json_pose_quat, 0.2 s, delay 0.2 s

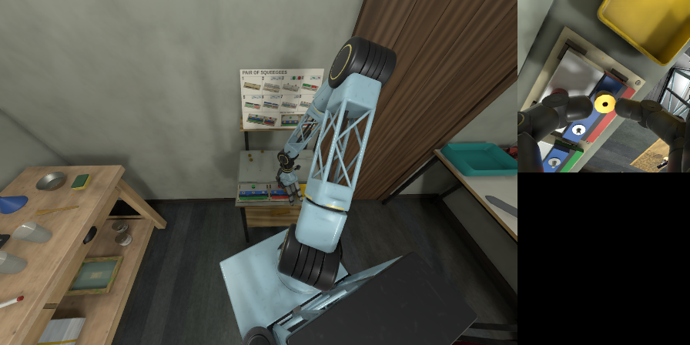R 458 -225 50, -11 -2 -99, -98 -13 11, 22, tips 0 -24 158, 30 106 172, 0 22 161, -30 94 176. Camera 9 170 936, 57 -27 -78, -43 -90 0
{"arm": {"position": [0.458, -0.225, 0.050], "rotation": [0.042, 0.752, -0.657, -0.037], "gripper": 0.022, "thumb": [0.000, -0.024, 0.158], "index": [0.030, 0.106, 0.172], "middle": [0.000, 0.022, 0.161], "ring": [-0.030, 0.094, 0.176]}}

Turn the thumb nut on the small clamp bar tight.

{"arm": {"position": [0.457, -0.224, 0.049], "rotation": [0.045, 0.808, -0.587, -0.033], "gripper": 0.024, "thumb": [0.000, -0.025, 0.158], "index": [0.030, 0.117, 0.163], "middle": [0.000, 0.022, 0.160], "ring": [-0.030, 0.116, 0.164]}}
